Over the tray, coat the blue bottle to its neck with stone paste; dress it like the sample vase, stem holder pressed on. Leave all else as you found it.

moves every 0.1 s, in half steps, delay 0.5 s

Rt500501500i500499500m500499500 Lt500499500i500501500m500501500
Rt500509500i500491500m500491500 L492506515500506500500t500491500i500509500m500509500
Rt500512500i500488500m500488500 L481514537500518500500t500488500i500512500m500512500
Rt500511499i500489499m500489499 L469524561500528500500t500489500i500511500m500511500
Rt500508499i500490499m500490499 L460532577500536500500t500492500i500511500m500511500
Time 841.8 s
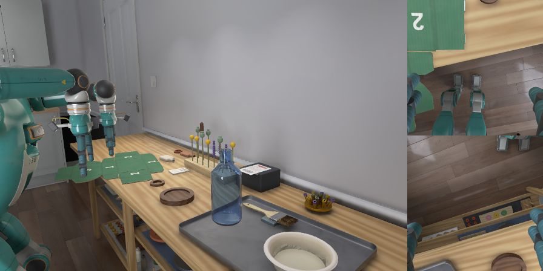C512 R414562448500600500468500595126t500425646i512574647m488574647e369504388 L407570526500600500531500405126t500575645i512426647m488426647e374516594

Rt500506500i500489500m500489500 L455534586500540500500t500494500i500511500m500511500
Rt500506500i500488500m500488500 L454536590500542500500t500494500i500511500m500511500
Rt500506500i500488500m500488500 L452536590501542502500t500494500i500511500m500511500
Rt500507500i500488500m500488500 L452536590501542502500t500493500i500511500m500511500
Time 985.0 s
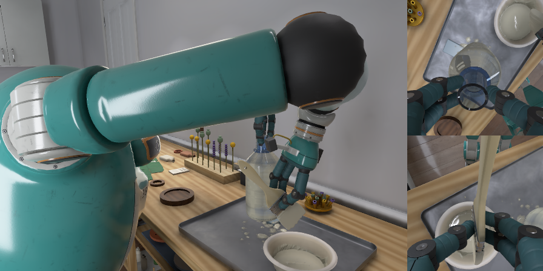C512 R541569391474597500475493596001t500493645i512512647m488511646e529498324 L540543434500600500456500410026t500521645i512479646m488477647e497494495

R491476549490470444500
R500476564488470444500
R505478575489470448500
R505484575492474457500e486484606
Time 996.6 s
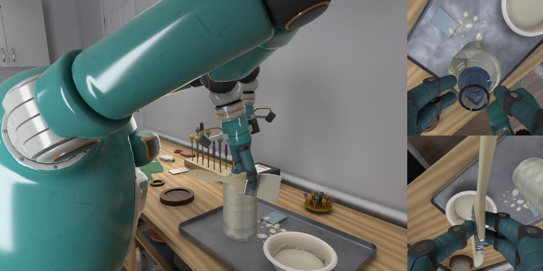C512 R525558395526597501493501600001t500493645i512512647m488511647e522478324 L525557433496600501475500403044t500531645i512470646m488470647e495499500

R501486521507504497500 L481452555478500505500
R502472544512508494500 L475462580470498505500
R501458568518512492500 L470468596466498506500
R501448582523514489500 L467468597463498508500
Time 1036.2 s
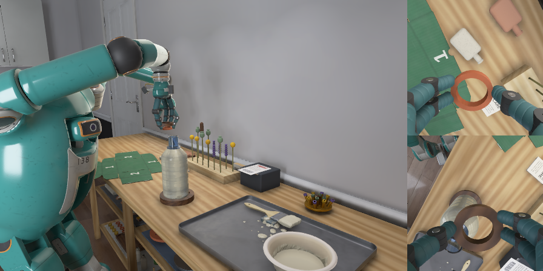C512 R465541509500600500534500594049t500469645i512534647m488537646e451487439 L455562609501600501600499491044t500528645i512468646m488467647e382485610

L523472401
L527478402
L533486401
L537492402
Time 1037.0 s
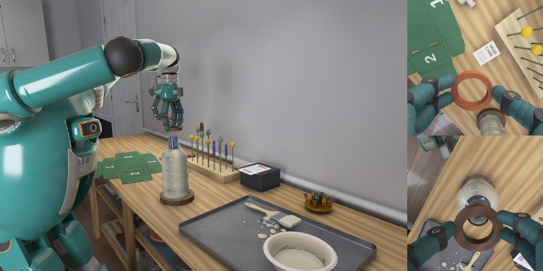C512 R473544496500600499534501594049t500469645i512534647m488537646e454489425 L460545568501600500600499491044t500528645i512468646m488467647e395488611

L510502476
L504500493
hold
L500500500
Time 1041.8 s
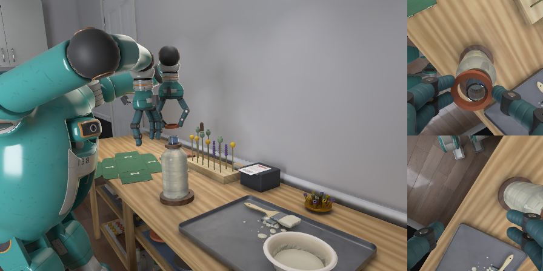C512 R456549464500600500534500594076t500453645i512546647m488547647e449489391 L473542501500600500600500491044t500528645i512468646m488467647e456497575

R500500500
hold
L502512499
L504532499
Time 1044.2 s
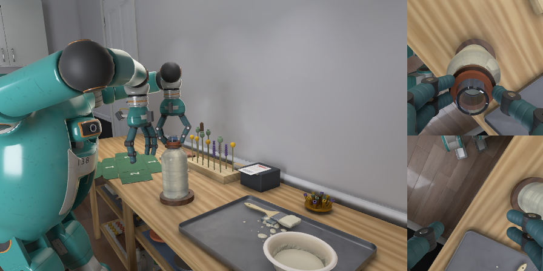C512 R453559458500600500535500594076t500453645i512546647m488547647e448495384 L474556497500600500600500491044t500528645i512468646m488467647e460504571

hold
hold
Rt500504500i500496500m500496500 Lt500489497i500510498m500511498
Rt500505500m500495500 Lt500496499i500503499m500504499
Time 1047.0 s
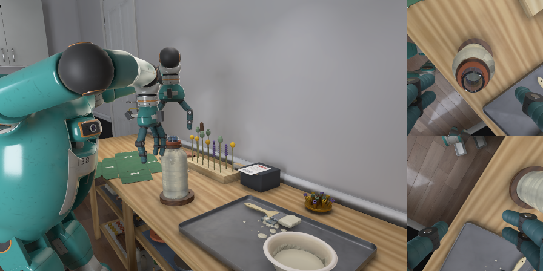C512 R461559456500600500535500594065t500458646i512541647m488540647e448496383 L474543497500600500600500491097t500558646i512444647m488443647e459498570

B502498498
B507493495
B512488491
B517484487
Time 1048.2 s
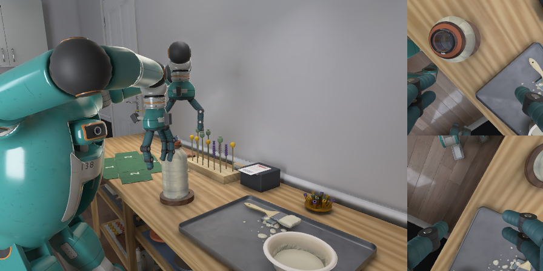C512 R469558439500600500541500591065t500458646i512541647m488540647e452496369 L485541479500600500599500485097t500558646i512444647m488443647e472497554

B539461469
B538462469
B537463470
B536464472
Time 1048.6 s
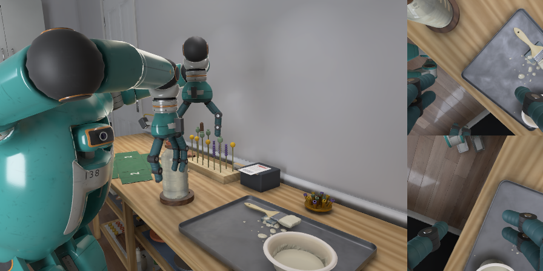C512 R479559414500600500548500588065t500458646i512541647m488540647e456496347 L498542453500600500597500477097t500558646i512444647m488443647e491497530

B534466474
B531469476
B528472478
B524476481
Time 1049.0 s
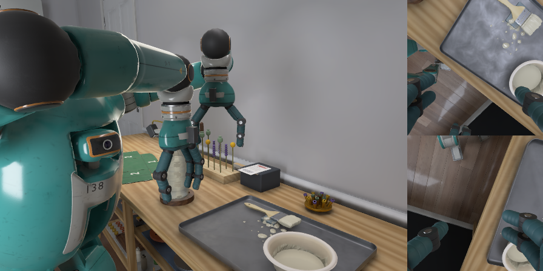C512 R488559385500600500556500583065t500458646i512541647m488540647e458496321 L510542422500600500595500468097t500558646i512444647m488443647e510497500

B520480484
B516485487
B511489491
B507494495
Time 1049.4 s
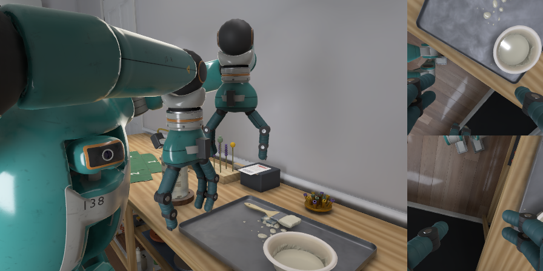C512 R493559361500600500562500578065t500458646i512541647m488540647e459496298 L518542395500600500592500461097t500558646i512444647m488443647e525497472

hold
hold
hold
hold
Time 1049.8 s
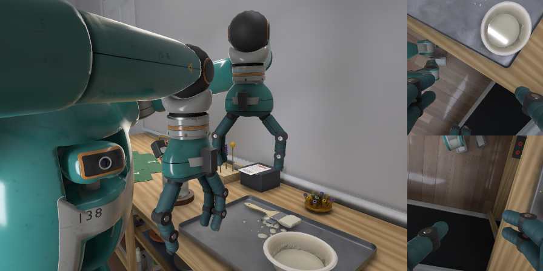C512 R495559346500600500566500575065t500458646i512541647m488540647e458496284 L522542380500600500590500457097t500558646i512444647m488443647e533497454

hold
hold
hold
hold
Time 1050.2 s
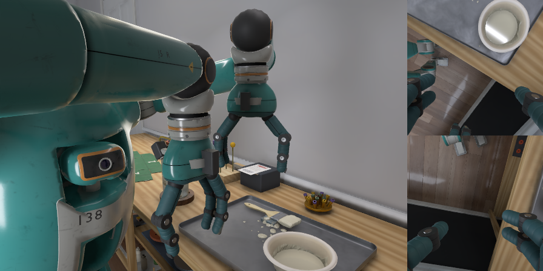C512 R496559345500600500566500575065t500458646i512541647m488540647e458496281 L522542379500600500590500456097t500558646i512444647m488443647e534497451

L514510520500486500500
L532522540500472500500
L548532558500460500500
L556536568500452500500
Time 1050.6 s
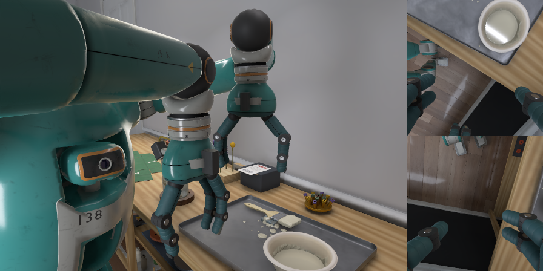C512 R496559345500600500566500575065t500458646i512541647m488540647e458496281 L522542378500600500590500456097t500558646i512444647m488443647e534497451

L558538575500448500500
L560540576500446500500
L560540576500446500500
L560540576500448500500
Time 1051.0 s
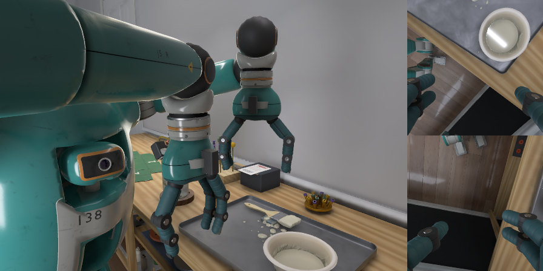C512 R496559345500600500566500575065t500458646i512541647m488540647e458496281 L527545384500600500595500469097t500558646i512444647m488443647e534498456

L560538576500448500500
L558538575500448500500
L561540574500448498500
L561540574500448498500
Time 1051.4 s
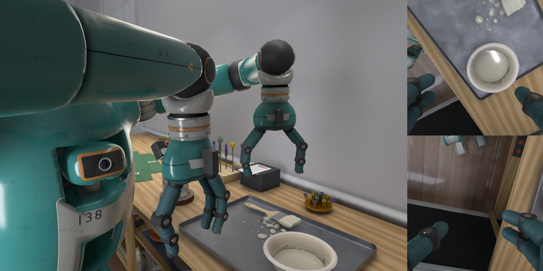C512 R496559345500600500566500575065t500458646i512541647m488540647e458496281 L540553400500600500600500508097t500558646i512444647m488443647e530502473

L560540576500446500500e481500528
L561538574500446500500
L561538574500448500500
L558540575500448500500
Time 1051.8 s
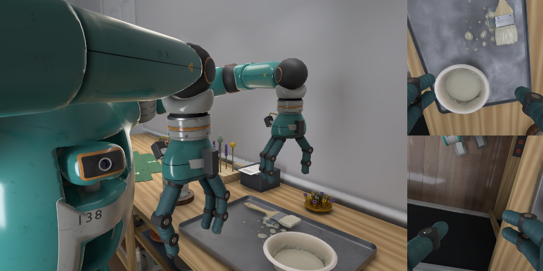C512 R496559345500600500566500575065t500458646i512541647m488540647e458496281 L553562417500600500589500546097t500558646i512444647m488443647e525504485

L560538576500448498500
L561538574500448498500
L561540574500448500500
L561540574500448500500
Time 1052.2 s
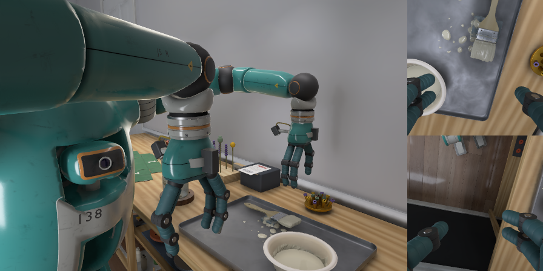C512 R496558345500600500566500575065t500458646i512541647m488540647e457496281 L566570433500600500564500577097t500558646i512444647m488443647e520504492

L559538571500448498500
L552534566502452499500
L543526553502462499500
L530520538500474500500
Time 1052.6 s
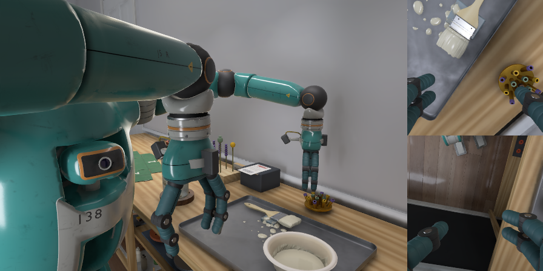C512 R496559345500600500566500575065t500458646i512541647m488540647e458496281 L579579449500600499529501596097t500558646i512444647m488443647e519507494

L516510520500486500500
L505502505500496498500
hold
L500500500
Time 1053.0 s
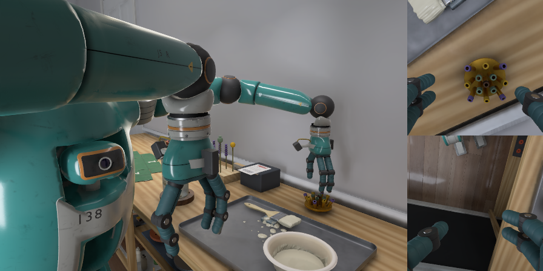C512 R496559345500600500566500575065t500458646i512541647m488540647e458496281 L591587464500600500493500600097t500558646i512444647m488443647e522513491

L500504500
L502522500500502500500
L502542499500504500500
L500552498
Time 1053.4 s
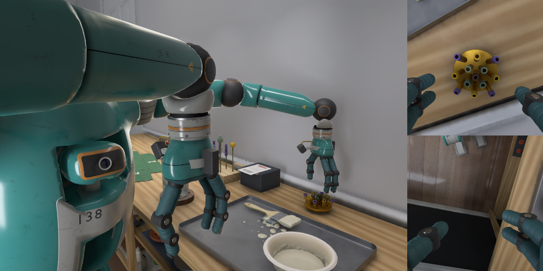C512 R496559345500600500566500575065t500458646i512541647m488540647e458496281 L594589468500600500484500599097t500558646i512444647m488443647e523515489

L500550500500502500500
L500544500
L500542500
L500540500
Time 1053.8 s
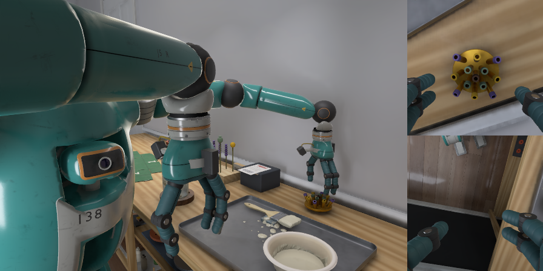C512 R496559345500600500566500575065t500458646i512541647m488540647e458496281 L594592468500600500485500599097t500558646i512444647m488443647e523516489

L500534502
L500520500
hold
hold
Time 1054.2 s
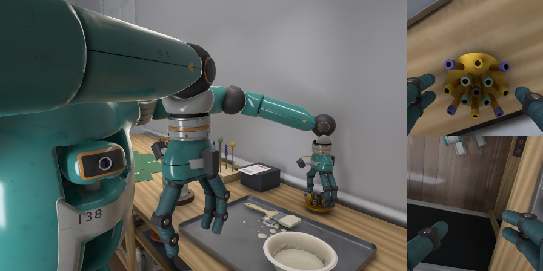C512 R496559345500600500566500575065t500458646i512541647m488540647e458496281 L594602468500600500486500599097t500558646i512444647m488443647e524521487

hold
Lt500494500i500504500m500504500
hold
Li500504500m500504500
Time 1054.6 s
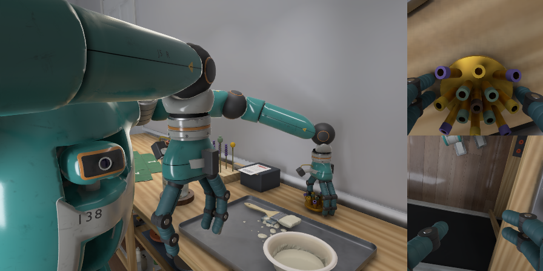C512 R496559345500600500566500575065t500458646i512541647m488540647e458496281 L594608468500600500486500599097t500558646i512444647m488443647e525525486

Li500504500m500504500
Li500504500m500504500
Lt500498500i500504500m500504500
Lt500497500i500505500m500504500
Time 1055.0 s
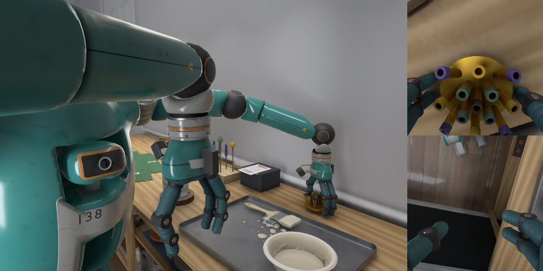C512 R496559345500600500566500575065t500458646i512541647m488540647e458496281 L594608468500600500486500599092t500555646i512446647m488445647e525525486

Lt500501500i500505500m500504500
Li500500499m500504500
Li500499500m500504500
Lm500505500
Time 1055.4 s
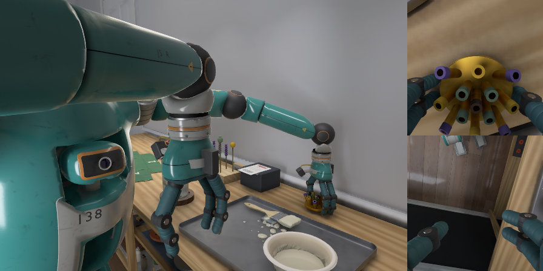C512 R496559345500600500566500575065t500458646i512541647m488540647e458496281 L594608468500600500486500599085t500552646i512450647m488450647e525525486

Lt500495500i500503500m500502500
Lt500489500i500508500m500505500
Lt500484500i500511500m500509500
Lt500485500i500511500m500511500
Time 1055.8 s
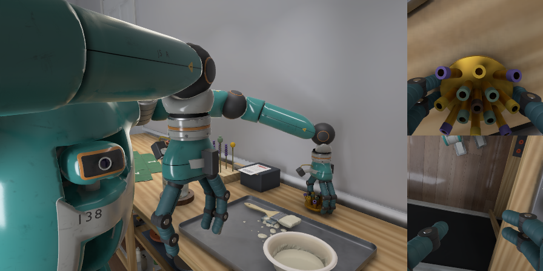C512 R496559345500600500566500575065t500458646i512541647m488540647e458496281 L594608468500600500486500599083t500553646i512453646m488454647e525525486

Lt500484499i500512499m500513499
hold
hold
hold
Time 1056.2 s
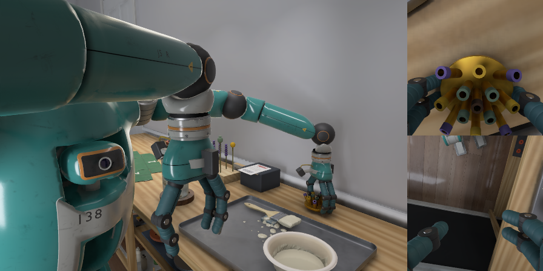C512 R496559345500600500566500575065t500458646i512541647m488540647e458496281 L594608468500600500486500599080t500551645i512454646m488455647e525525486

R509500504512510501500t500492500i500508500m500508500 L500474500
R521500509526520502500t500483500i500517500m500517500 L499448498500502500500
R528500513537526500500t500482500i500518500m500518500 L486434489500514498500
R533502516543532502500 L467440476500528500500e483450531
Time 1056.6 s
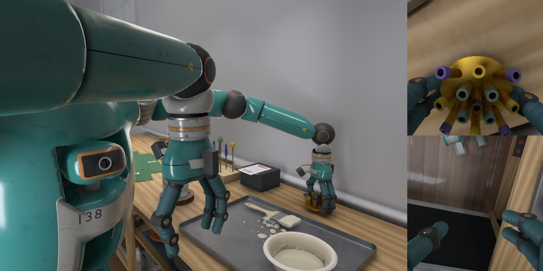C512 R496559345500600500566500575065t500458646i512541647m488540647e458496281 L594608468500600500486500599079t500550645i512454646m488455647e525525486

R537506519547536503500 L449450465500544500500
R537510519549536501500 L436460456500556500500
R536518521549536501500 L431464451500562500500
R537522519549536501500 L430464449500562502500
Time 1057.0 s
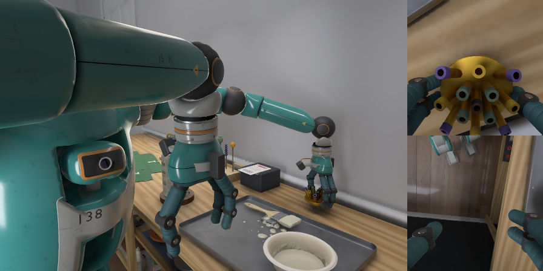C512 R499559347500599512573492568088t500447646i512552647m488552647e456498280 L594601467500600500488500599079t500550645i512454646m488455647e524522487

R536530521549536501500 L432466447500562502500
R536536521549536501500e471568485 L436470448500562502500
R536542521549536501500 L441472445500562502500
R534548520549536501500 L446474440500562500500
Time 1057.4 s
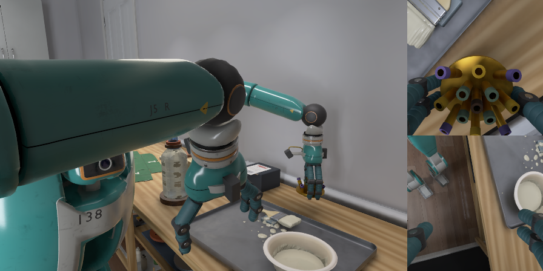C512 R506560352506589545588474540104t500439646i512560647m488560647e451508274 L582591460501600500523500597079t500550645i512454646m488455647e519512495

R534556522549536501500 L453478436500562500500
R536560523547536501500 L458484433500562502500
R536562523547534503500 L463486430500562502500
R532562522545532502500 L470490427500560500500
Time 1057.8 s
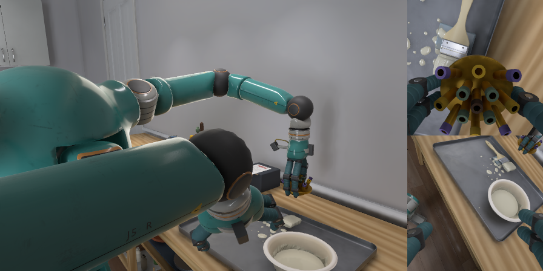C512 R515566357520568570594468504104t500439646i512560647m488560647e445522270 L568584448501600500564500577079t500550645i512454646m488455647e515507499

R525550516535528500500 L475494422500560500500e533510456
R516536510525520500500 L480496419500562500500e537512447
R509518504512510501500 L484496418500562500500e536514443
R503508503504504501500 L486500419500560502500
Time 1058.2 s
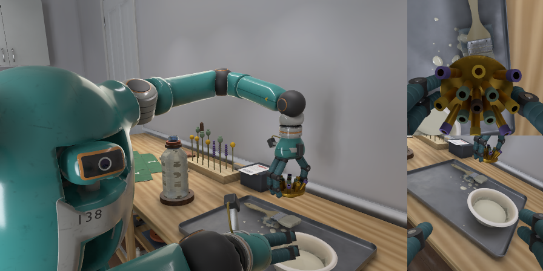C512 R523578362540542582591474469104t500439646i512560647m488560647e439543271 L558579434500600500592500539079t500550645i512454646m488455647e517506497

L488498419500558500500
L487502423500556500500
L490500438498546500500
L492498457498532500500
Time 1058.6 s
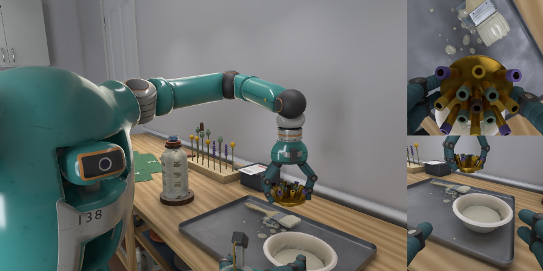C512 R528587365554523581584485448104t500439646i512560647m488560647e433563279 L553578417501600500600499494079t500550645i512454646m488455647e524509488

L497500479500516500500
L499500494
hold
hold
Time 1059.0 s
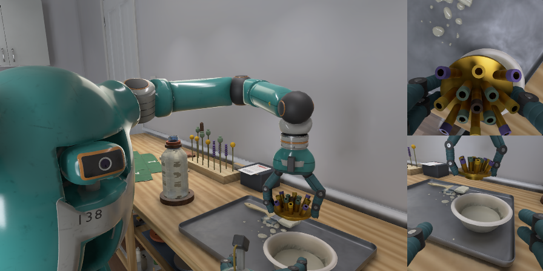C512 R528587365555522581584485447104t500439646i512560647m488560647e433565280 L550578400500600500588500453079t500550645i512454646m488455647e531513475

B500501503
B499502512
R500500500 B498504524
B497506537
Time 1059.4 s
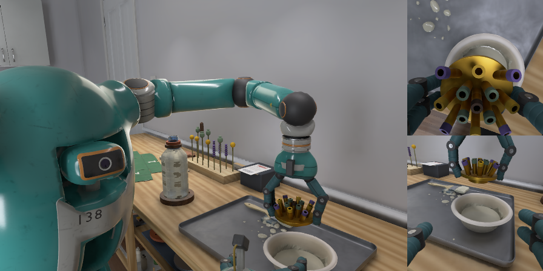C512 R528587365555523581584485447104t500439646i512560647m488560647e433565280 L549578396500600500583500444079t500550645i512454646m488455647e532514470

B496507549
B495509559
B495510566
B494511572
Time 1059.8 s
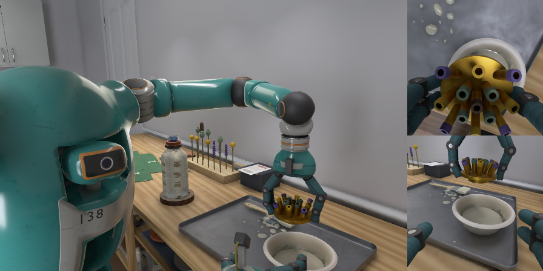C512 R529587368553523582585485449104t500439646i512560647m488560647e434565281 L549578400500600500584500446079t500550645i512454646m488455647e531514472

B494511576
B494511577
B494511575
B494511571
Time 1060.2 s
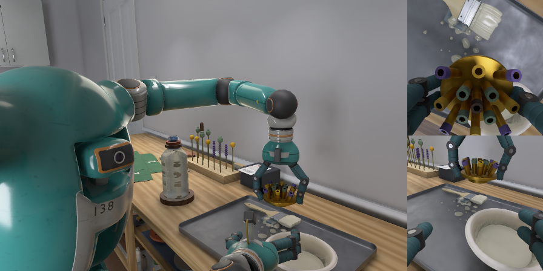C512 R532587389539522589592485463104t500439646i512560647m488560647e450565287 L547578424500600500591500459079t500550645i512454646m488455647e520514490

B495510566
B495509558
B496507548
B497505536
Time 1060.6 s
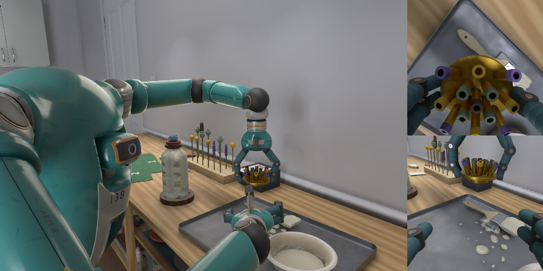C512 R530587421518523596598485485104t500439646i512560647m488560647e473565303 L538578458500600499598500481079t500550645i512454646m488455647e496514516

B498504524
B499502511
hold
hold
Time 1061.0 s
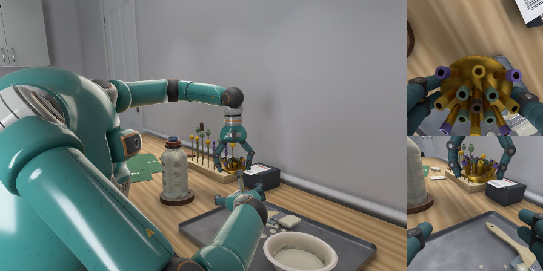C512 R524587446500523597599485504104t500439646i512560647m488560647e491565321 L524578484500600499600500500079t500550645i512454646m488455647e471514534

hold
hold
hold
L500526500
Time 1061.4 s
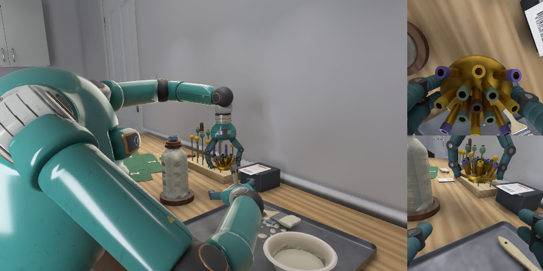C512 R520587454494523597598485510104t500439646i512560647m488560647e497565329 L518578492500600499600500506079t500550645i512454646m488455647e460514540

L498556501
L497580503
L497584503
L498574501
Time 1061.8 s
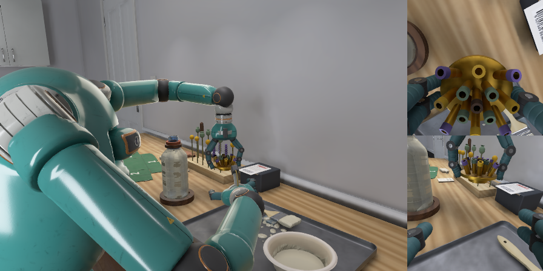C512 R520587454494523597598485509104t500439646i512560647m488560647e496565328 L518578492500600500600500506079t500550645i512454646m488455647e460514540

L498552501
L498526500
L500508500
hold
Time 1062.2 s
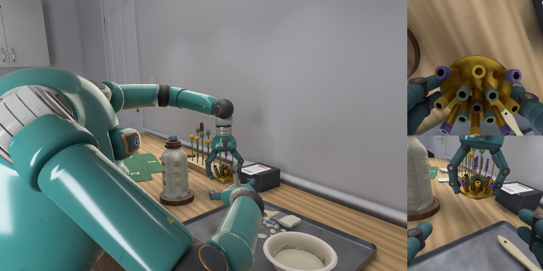C512 R520587454494523597598485509104t500439646i512560647m488560647e496565328 L518591492500600500600500506079t500550645i512455646m488455647e460519540

hold
L500516500
L500530500
L500532500
